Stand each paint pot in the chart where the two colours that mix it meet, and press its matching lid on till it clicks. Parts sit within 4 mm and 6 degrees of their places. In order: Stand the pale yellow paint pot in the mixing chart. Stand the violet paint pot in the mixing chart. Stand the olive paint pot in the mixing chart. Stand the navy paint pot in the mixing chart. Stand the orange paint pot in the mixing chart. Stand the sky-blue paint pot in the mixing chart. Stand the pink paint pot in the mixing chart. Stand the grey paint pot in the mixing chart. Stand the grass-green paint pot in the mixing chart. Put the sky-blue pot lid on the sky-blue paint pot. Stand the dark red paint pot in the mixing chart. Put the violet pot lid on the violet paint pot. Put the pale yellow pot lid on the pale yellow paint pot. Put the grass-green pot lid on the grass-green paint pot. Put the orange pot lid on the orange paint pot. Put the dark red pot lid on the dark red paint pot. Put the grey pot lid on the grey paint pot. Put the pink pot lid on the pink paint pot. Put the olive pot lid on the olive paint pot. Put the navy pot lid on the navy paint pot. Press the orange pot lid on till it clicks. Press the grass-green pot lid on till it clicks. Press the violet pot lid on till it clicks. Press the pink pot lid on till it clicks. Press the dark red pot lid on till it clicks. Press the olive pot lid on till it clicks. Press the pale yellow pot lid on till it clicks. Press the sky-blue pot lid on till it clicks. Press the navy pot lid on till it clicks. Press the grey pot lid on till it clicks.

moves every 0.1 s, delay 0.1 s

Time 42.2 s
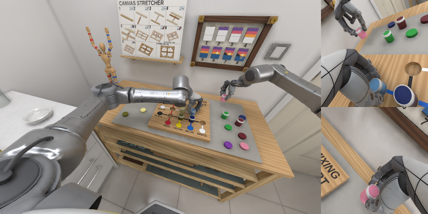C543 R603608394499600502500498600028t515527634i526572636m507570635r489545562e628562285 L551622374502600501411502454031t514475634i526428636m507427635r489453560e439577350

R449491492500494500500t501509498i499495499r500501499 L497476501500499500500t499509500i500489500m500490500r500501506
R447497492500494500500t501509498 L491468504500496500500t499506500r500501506
R447499492499494500500t501510498i499494499m500496499 L482468509500494500500t500502500r500501506
R446499492499494500500t501511497i499493498m500495498 L468478517500493500500
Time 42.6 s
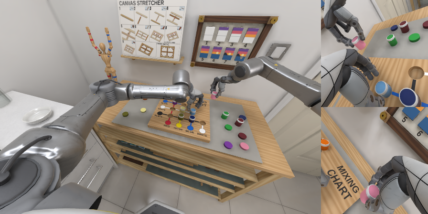C543 R583603392500600503490497599028t515527634i526572636m507571635r489546561e626559288 L549614375502600501413502451050t513483634i526417636m507417635r489455566e438573351

R446498492500494500500t501512497 L456489524500492500500r500501503
R446499492500493500500t501511497 L450496527500492500500
R447499492500493500500t501509498i499495499m500497499 L450499527500492500500
R448499492500494501500t501508498 L451500526500493500500r500500501e465493491
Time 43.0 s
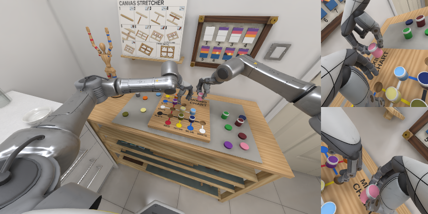C543 R560603389500600502481498598027t515527634i526571635m507570635r489546561e619558294 L533608384502600501419503442051t513483634i526416636m507416635r489456571e425569349

R448499491500494501500 L452499526500493500500
R448498491500494500500 L452498526500492501500
R450499492500494500500e474504516 L453499526500492501500
R454503492500494501500e475508514 L452499526500492500500
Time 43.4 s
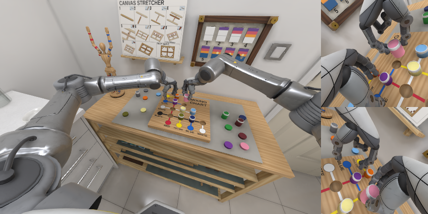C543 R538603386500600502472498596028t515527634i526571636m507570635r489546561e610557301 L513608396502600501425502433051t513483634i526416636m507416635r489456571e410566345

R461507493500494501500e477509512 L452499526500492500500
R474512495500495500500 L452499526501492501500
R487514497500496500500 L454499525501493501500
R496509498 L453499526500493500500
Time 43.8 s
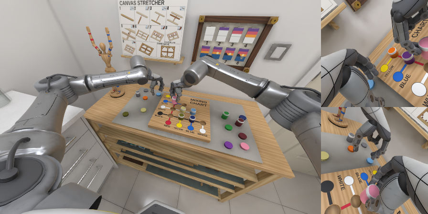C543 R522606384499600502464498593028t515527634i526571636m507570635r489546561e601560306 L493608407502600501434502425051t513483634i526416636m507416635r489456571e400564340

L453499526500492500500
L453498526501492501500
L454500525501492501500e492495495
L458505522500492500500
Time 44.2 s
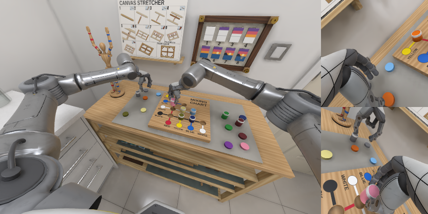C543 R520609384499600502463498593028t515527634i526571636m507570635r489546561e600561307 L472608419502600502442502418051t513483634i526416636m507416635r489456571e393562336

L466510518500493500500
L478516511501494500500
L490517505501495501500
L497511500
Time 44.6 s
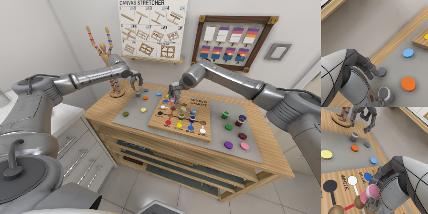C543 R521609384499600502463498593028t515527634i526571636m507570635r489546561e600561307 L458613428502600502451502413051t513483634i526416636m507416635r489456571e390562334

hold
hold
hold
hold
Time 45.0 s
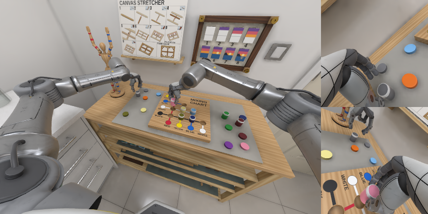C543 R521609384499600502463498593028t515527634i526571636m507570635r489546561e600561307 L457616428501600502453502412051t513483634i526416636m507416635r489456571e390564334

hold
R502499498 L502498498
L503498498
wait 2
R500499499
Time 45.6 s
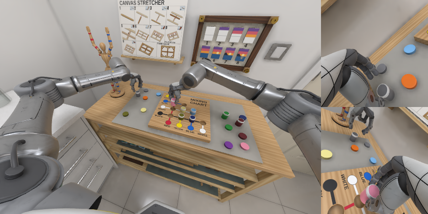C543 R521609383499600502463498593028t515527634i526571636m507570635r489546561e601561306 L457616428501600502453502412051t513483634i526416636m507416635r489456571e390564334

R500502499 L500502499t500497500i500503500m499503500
R502512499 L500512498t501495500i500505500m499505500
R503521500 L500520497t501495500i500505500m500505500
R502523500 L500521498t501495500i500506500m500505500
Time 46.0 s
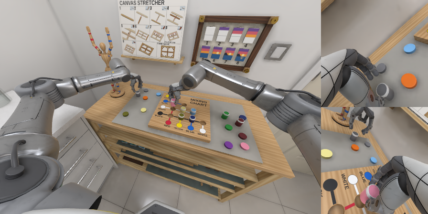C543 R521611384499600502463498593028t515527634i526571636m507570635r489546561e601563306 L457618428501600502453502412045t514480634i526418636m507419635r489456571e390565334

R501519499501500500500 L501515499t501496500i500506500m500505500
R500515498 L501507498t501496500i500506500m500505500
R500510498 Lt501496500i500506500m500505500
R501507499 Lt501496500i500506500m500505500
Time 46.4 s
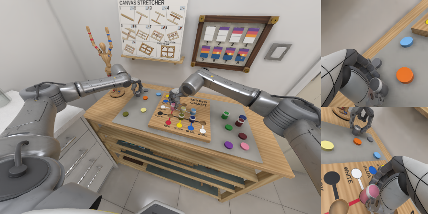C543 R521620384499600502463498593028t515527634i526571636m507570635r489546561e601567306 L457625428501600502453502412033t514475634i526426636m507425635r489456571e390569333

R501504499 Lt500501500i500503500m500505500
Lt500498499m500501499
Lt501492499i499503499m500502499r500500499
R500499498 Lt501487497i499505498m500503498r500500497
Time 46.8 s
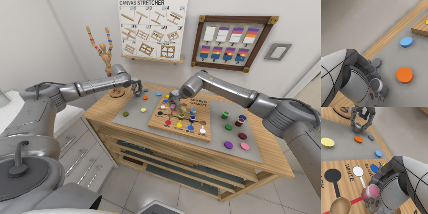C543 R522622384499600502463498593028t515527634i526571636m507570635r489546561e600569306 L457625428501600502453502412030t514475634i526430636m507429636r489456571e390569334

Lt501487497i499506498m500505498
Lt501487497i499507498m500506498r500500497
Lt501488497r500500497
Rt501505499i499496499m500498499 L500496499t501488497r500500497
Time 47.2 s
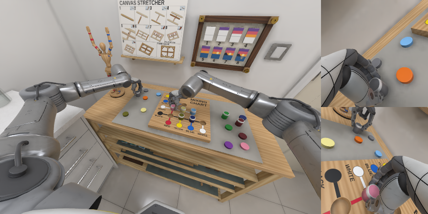C543 R521622384499600502463498593028t515527634i526571636m507570635r489546561e600569306 L457625428501600502453502412027t515472634i526429636m507429635r489456568e390569334

R501499499500501500500t500501500i500499500m500499500 L500486499t501488497r500500497
Rt500499500i500501500m500501500 L501475498t501488497r500499497
L502463497500502500500t501488497r500499497
R500498498i500501500m500501500 L507458494500504500500t501488497r500499497e503479505
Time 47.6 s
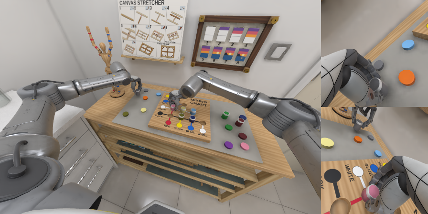C543 R522622384499600502464498593030t514526634i526572636m507571635r489546561e600568306 L457620428501600502453502412027t515472634i526429636m507429635r489456564e390566333

Rt500499500i500501500m500502500 L519460486500504500500t501488497e504481505
R500495499t499496500i500504500m500504500 L532469477500503500500t501488497r500499498e505488504
R501487499t499493500i500509500m500509500r500498504 L541482471500504500500t501488497
R503477498500501500500t499492500i500510500m500511500r500497507 L545492468499504500500t501488497r499499499
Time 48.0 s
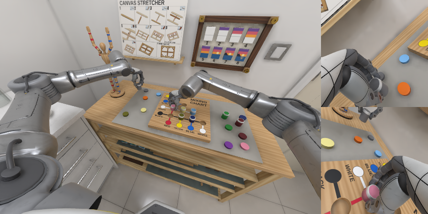C543 R521622384499600502464498593034t514524634i526574636m507574635r489546561e600568306 L464605423501600503449503414027t515472634i526429636m507429635r489455561e390559334

R508470497500504500500t499495500r500498507e504488500 L546499466499504500500t501488498
R518468496500506500500t500498500r500499506 L546499467500504500500t501488498
R534478493500506500500 L547499467500504500500t501488497
R547487491500506500500r500500502 L548498466500504500500t501488497e522506513
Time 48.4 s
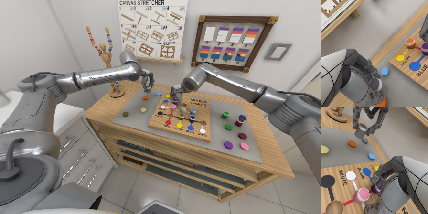C543 R525611383499600502468498595051t513517634i526584636m507584635r489543569e603562305 L483603409501600502444502417027t515473634i526430635m507429635r488454560e394560337

R554496489500507500500r500500501 L547499466499504500500t501488497e523504513
R553499490500507500500 L546499467499504500500t501488497e525506513
R552500490499507500500 L546499467500504500500t501488497e529507514
R552499490499507500500 L546499467500504499500t501488497
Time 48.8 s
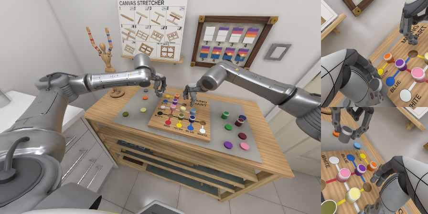C543 R545608380499600503478497597051t513517634i526584636m507584635r489543571e617560296 L502603395501600502439502421027t515472634i526429635m507429635r488454560e403563342

R553499490500507500500 L546499467500504499500t500488497
R553499490500506500500 L545499467499504500500t500488497
R553499489500506500500 L546499467499504500500t500488497
R552499490500507499500 L546499467500504500500t500488497
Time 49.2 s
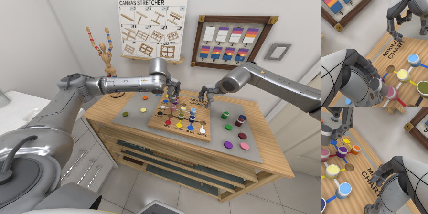C543 R568608376499600502487497599051t513517634i526584636m507584635r489543571e630559284 L521603382501600502435502424027t515473634i526429635m507429635r488454560e416566347

R551500490500507499500 L545499467500504500500t500488497e542503509
R550501490499507500500 L545498467500504500500t500488497e544500508
R545505491499506500500 L545499467500504499500t500488497
R537511493500506500500 L544501468500504499500t500488497
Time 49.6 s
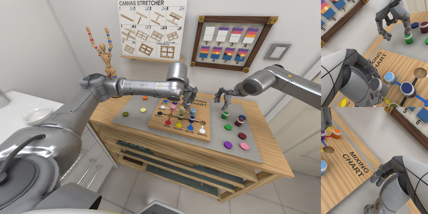C542 R590608371500600502497498600051t513517634i526584636m507584635r489543571e639558272 L541603368501600501431502428027t515472634i526429635m507429635r488454560e434567351

R523516496500505500500 L540502471500503499500t500488497
R510517497500504499500 L532506475500503500500t500488497
R501510499 L521512483500503500500t500488497
L511514491500503499500t500488497
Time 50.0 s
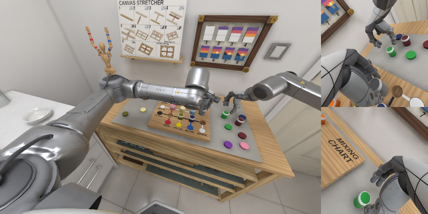C542 R601614370500600502505498600051t513517634i526584636m507584635r489543571e641560267 L558604356501600501427502432027t515472634i526429635m507429635r488454560e451569352

L503509496t500488497
Lt500488497
Lt500488497
L499499499t500488497
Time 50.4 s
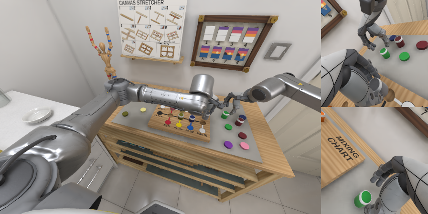C543 R601615370500600502505498600051t513517634i526584636m507584635r489543571e641560267 L561608353502600501425502434027t515472634i526429635m507429635r488454560e454572351

R499499499 Lt500488497
Lt500488497
R498499499 L498500500t500488497
R497499500 L497500500t500488497
Lt500488497
Lt500488497
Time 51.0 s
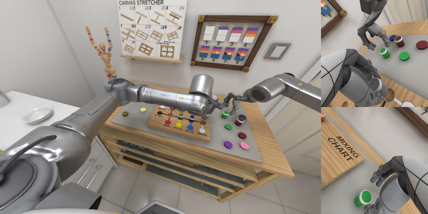C542 R601615370500600502505498600051t513517634i526584636m507584635r489543571e641561267 L561608353502600501425502434027t515472634i526429635m507429635r488454560e453572351

Lt500488497
Lt500488497
R499504498t501504500i500496500m500496500 L499505500t500488497
R499515498t501505500i500494500m500495500 L499515500t500488497
R498521498t501505500i500494500m500495500 L499522500t500488497e500512497
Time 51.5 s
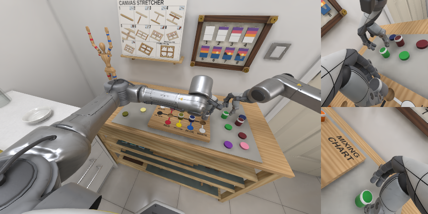C542 R601617370500600502505498600047t513519634i526582636m507582635r489543571e641561267 L561610354502600501425502434027t515472634i526429635m507429635r488454560e453573351

R499520499t501504500i500494500m500495500 L499522500501500500500t500488497e500511497
R499513499t501504500i500494500m500495500 L498519499t500488497
Ri500493500m500495500 L498514499t500488497
R498500499t501504500i500493500m500495500 L499509499t500488497
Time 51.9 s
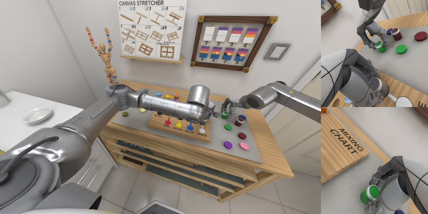C543 R600625369500600502505498600034t514524634i526574636m507576635r489543571e641565267 L561620354502600502425502434027t515472634i526429635m507429635r488454560e452578350

Ri500493499m500495500 L499506499t500488497
R499499499t500499500i500498499m500495500 L499504500t500488497
Rm500495500 L499501500t500488497
Rt500503500i499498500m500499500 Lt500488497
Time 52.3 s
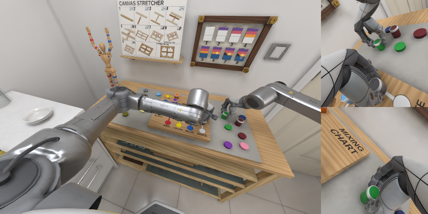C542 R600625369500600502505498600030t514524634i526569635m507570636r489543571e641565267 L561623354502600502425503434027t515473634i526430635m507429635r488454560e452581349

Rt501509499i499496500m500499499r500500499 Lt500488498
Rt501512498i499495499m500498498r500500497 Lt500488498
Rt501510498 Lt500488497
Rt501510498i499493498m500495498r500500497 Lt500488497
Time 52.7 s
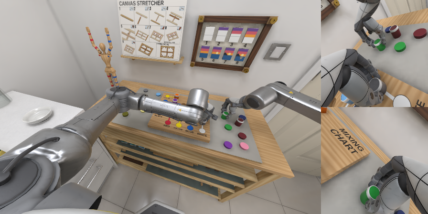C542 R600625369500600502505498600028t514526634i526569636m507570635r489543569e641565267 L561623354502600502425503434027t515473634i526430635m507429635r488454560e452581349

Rt501510498r500500497 L499499499500499500500t500494499i500503499m500503499
Rt501510498r500500497 Lt500500501i500501500m500501500
Rt501511498r500500497 L499499499500499500500t500501500i500499500m500499500
Rt501511498i499493498r500501497
Rt501511498r500501497 L499499500t500500499i500499500m500499500
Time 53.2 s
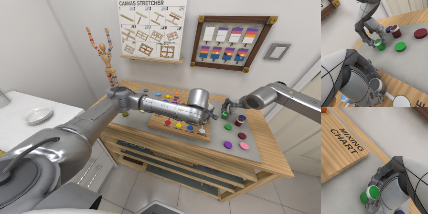C542 R600625369500600502505498600028t514526634i526569636m507570635r489543565e641565267 L561623354502600502426502433030t514474635i526429636m507428635r488454560e453581349

Rt501511498 L499498500t500501500i500499500m500499500
R499493499t501512498r500501498 L499493499t499505500i500495500m500495500r500500501
R499484499t501512498i499492498 L498484499t499507500i500490500m500491500r500502505
R498473499t501512498r500502499 L496474502500499500500t499509500i500488500m500489500r501503507
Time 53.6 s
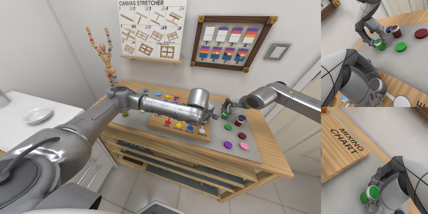C543 R600624369500600502505498600028t514526634i526569636m507570635r489544562e641565267 L561622354502600502426502432034t514476634i526426636m507426635r488454560e453580349

R498463500500498500500t501512497 L492468507500498500500t499507500i499491500m500491500r501502507
R490459503500496500500t501513497 L484470517500497500500t499504500r500501506
R476461509500495500500t501513497 L473481529500497500500t500501500i500498500r500500504e475483504
R462472514500495500500t501513498 L466491538500497500500
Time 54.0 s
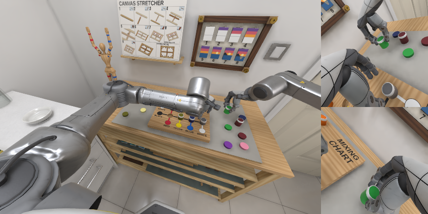C542 R599611370500600502502498600027t514526634i526568636m507570635r489546561e641559268 L558610358502600502428502431055t513485634i525414636m507414635r489457569e450573351

R454484518500495500500t501513498m499495499 L463497541500497500500
R451494519500495500500t501513497 L464499541500497500500
R450498519500495500500t501513497 L465499540500496500500
R449499519500495500500t501513497 L464499540500496500500
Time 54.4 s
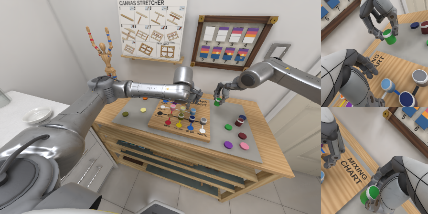C543 R582603377500600502495498600027t514526635i526569636m506570636r489546561e634556279 L544608374502600502431502428055t513485634i526414636m507413635r489456571e437570351

R450499518501496500500t501513497 L464499540500497500500
R450498519501496500500t501513497 L464499540501497500500e477494496
R450499519501495500500t501513497 L465499540501497500500
R452500518501495500500t501513497i498491497 L465499540500497500500
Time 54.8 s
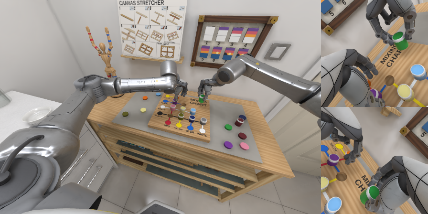C543 R561603386500600502488498599027t515526634i526569636m506569636r489546561e621556293 L529608392501600501435502424055t513485634i526414636m507413635r489456571e425568350

R457504516501496500500t501513497 L465499540500496500500
R467509512500496500500t501513497e472511517 L466498540501496500500
R479514507501496500500t501513497i499492498 L466499539501497500500
R491513503t501513497 L466500539501497500500
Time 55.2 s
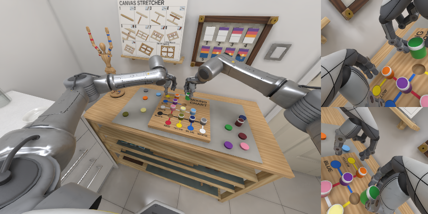C543 R543605393500600501482499598027t514526634i526568636m506569636r489546561e607558303 L515608409501600501439502421055t513485634i526414636m507413635r489456571e419566348

Rt501513497 L467501539501496500500
Rt500513497 L470508534501496500500
R501499498t500513497 L477520526501497500500
Rt500513497 L485528516501497501500e506511501
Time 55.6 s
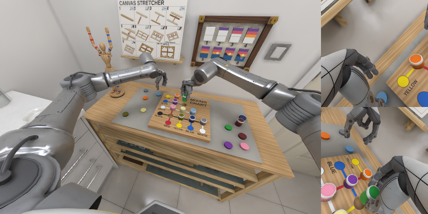C543 R540609394500600502480498598027t515526634i526569636m506569636r489546561e605560304 L501610426502600501442502418055t513485634i526414636m507413635r489456571e417566347

Rt500513497 L494527507
Rt500513497 L499518501501498500500
Rt500513497
Rt500513497i499491497 L501501498
